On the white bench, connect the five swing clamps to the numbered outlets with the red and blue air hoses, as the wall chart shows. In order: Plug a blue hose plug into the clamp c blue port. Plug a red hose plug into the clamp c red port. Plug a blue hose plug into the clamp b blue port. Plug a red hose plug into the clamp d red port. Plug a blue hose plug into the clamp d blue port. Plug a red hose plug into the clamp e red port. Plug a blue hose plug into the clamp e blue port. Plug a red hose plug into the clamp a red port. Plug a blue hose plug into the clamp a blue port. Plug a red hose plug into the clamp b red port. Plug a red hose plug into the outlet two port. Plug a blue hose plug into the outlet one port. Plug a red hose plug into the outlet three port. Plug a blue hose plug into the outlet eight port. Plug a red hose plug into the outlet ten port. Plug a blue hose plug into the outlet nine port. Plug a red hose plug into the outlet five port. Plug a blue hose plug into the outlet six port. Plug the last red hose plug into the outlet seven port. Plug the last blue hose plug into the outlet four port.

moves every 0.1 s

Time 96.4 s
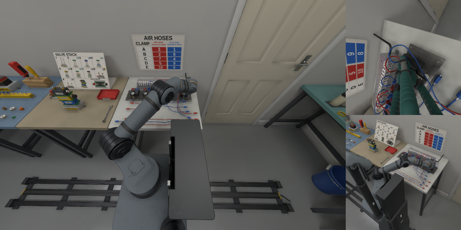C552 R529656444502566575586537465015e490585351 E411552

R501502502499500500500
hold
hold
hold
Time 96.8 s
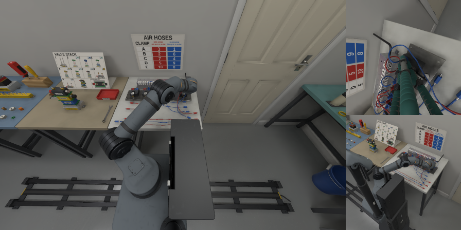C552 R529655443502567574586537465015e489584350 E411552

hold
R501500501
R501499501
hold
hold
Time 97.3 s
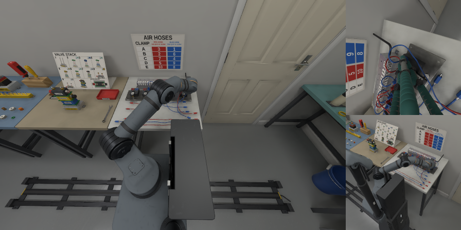C552 R529655443502567574586537465015e489584349 E411552

R500499501501500500510
R500499500501500500506
R500500500
hold
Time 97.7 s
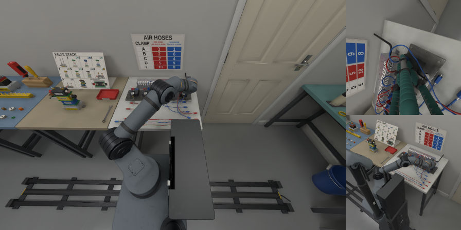C552 R529655443502567574586537465021e489584349 E411552

hold
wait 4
R501501500
hold
hold
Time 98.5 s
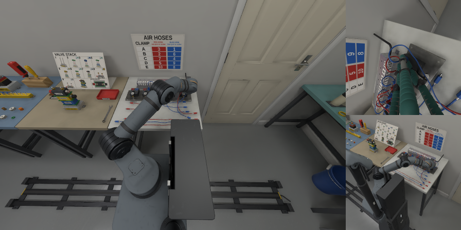C552 R529655443501567574586537465021e489584349 E411552

R501493493
R500485484499500499500
R499476476496496496500
R499472473491491492500
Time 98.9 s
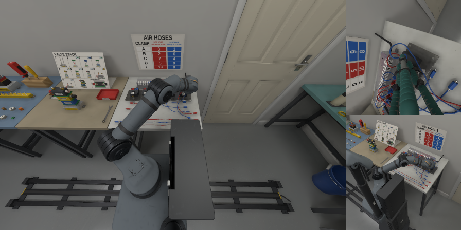C552 R529649437502568573588534466022e488578345 E411552

R501473472486487487500
R502475472482483483500
R502477471480482481500
R502479470480482481500
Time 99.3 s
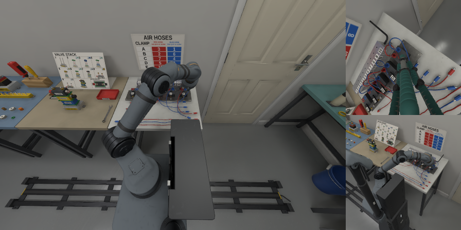C552 R530638425505583556598505483022e484564343 E411552

R501484469480482482500
R500490467480482482500
R499497466480482481500
R498501466480482481500
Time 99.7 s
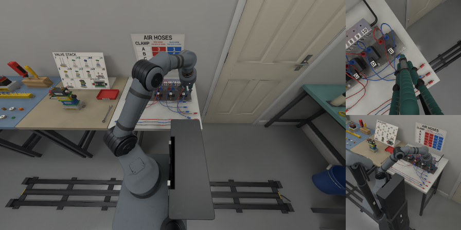C552 R530633411518592534597477512022e478557341 E411552

R497505466480482481500
R496509467479482481500
R496512469480482481500
R497515470480482481500
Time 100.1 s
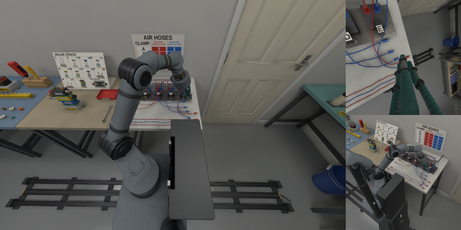C552 R528637396537592515580460545022e468555338 E411552

R497518470480482481500
R497520472480482480500
R497522474480482480500
R497524476481483482500
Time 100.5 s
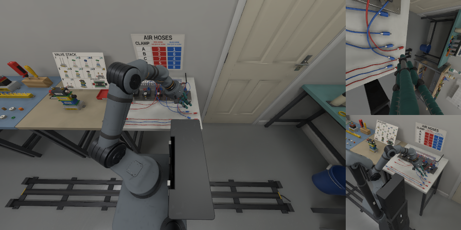C552 R528646384560580503551459576022e459558336 E411552

R499527477486488486500
R500528477492493491500
R500524481496496496500
R500518487
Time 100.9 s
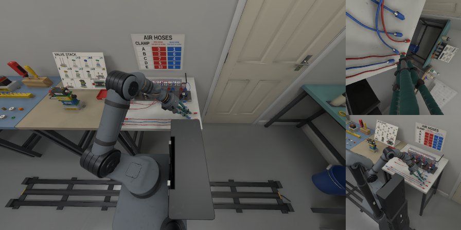C552 R527657375570571501535464587022e457564335 E411552

R500510494
hold
hold
R500500500
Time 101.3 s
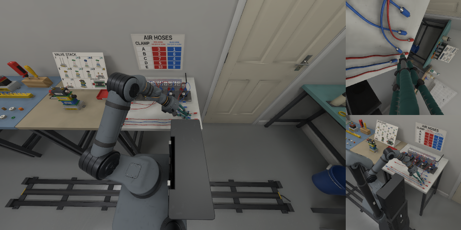C552 R527659373570571501535465587021e457565334 E411552

R502501500
R511503501500501500500
R520506502
R524508503500501500500
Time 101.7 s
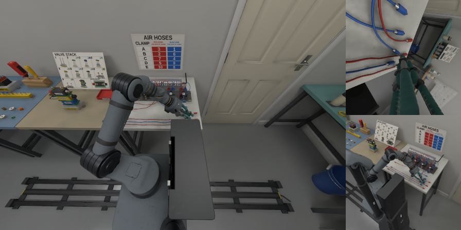C552 R533661374570571500536465587022e460567336 E411552

R524509502499502499500
R522510502500501499500
R518513501
R511512499
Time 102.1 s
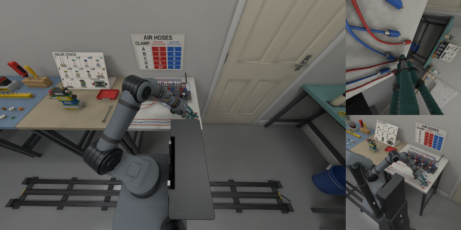C552 R542666374571571499537465586022e466572340 E411552

R504509500
R500505500
R499503500
hold
hold
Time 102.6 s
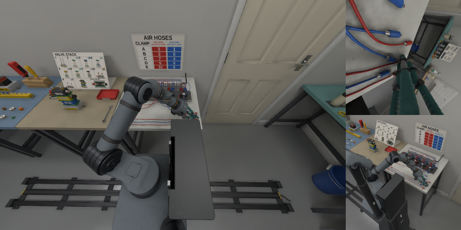C552 R542667374571570499537464586021e467573340 E411552

R499503500500500501490
R499503500500500501490
R499503500500500501490
R500502501500500500492
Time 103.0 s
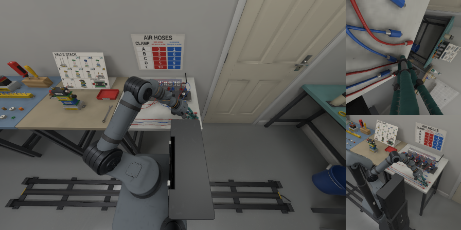C552 R542668374571571499537465586016e467573340 E411552

R500501501500500500492
R500501501500499500492
hold
hold
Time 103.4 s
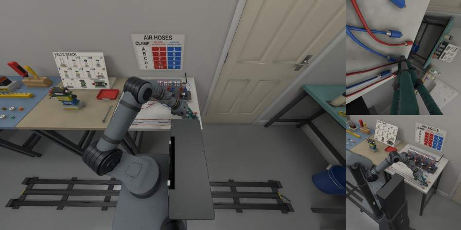C552 R542668374571570499536464586015e467574340 E411552

R500491500
R498479501500501501500
R489469503
R478465505502503502500
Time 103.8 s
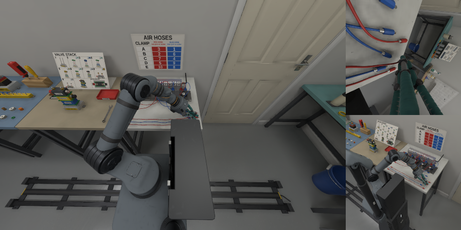C552 R540660375570571499537464586015e465568338 E411552

R463466508506507506500
R452468510510510510500
R447471512512512513500
R445473512513514514500
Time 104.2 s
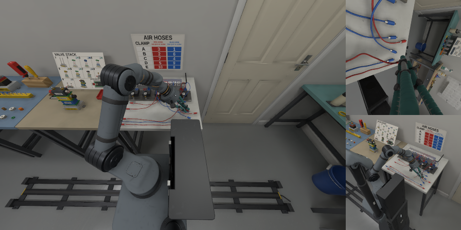C552 R522645379561579501552459575015e455556333 E411552

R444476513514514515500
R442478513514514515500
R441480512514514515500
R440482513514513514500
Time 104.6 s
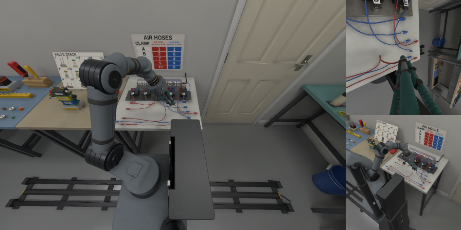C552 R497635384544589508574459553015e447549326 E411552

R439484514514513514500
R439487513514514515500
R438489513514514515500
R438490514514513514500
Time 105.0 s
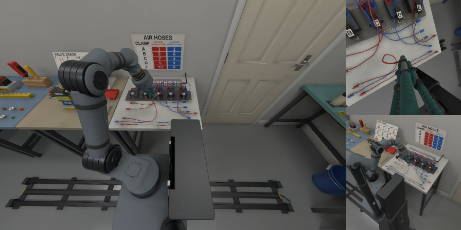C552 R471629390528594520590467528015e440546318 E411552

R438492514514513514500
R438493514514513514500
R438495514514513514500
R438496514515513514500e483504485
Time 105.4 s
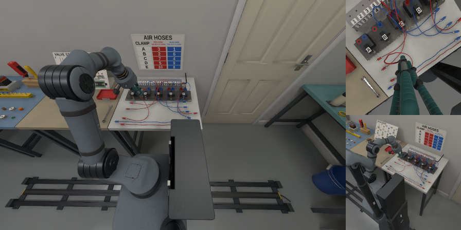C552 R444626396515592535598483503015e433546312 E411552

R439497516515513514500e483506487
R440497518514513514500e482510492
R441499524514512514500e481512500
R444501529515513513500
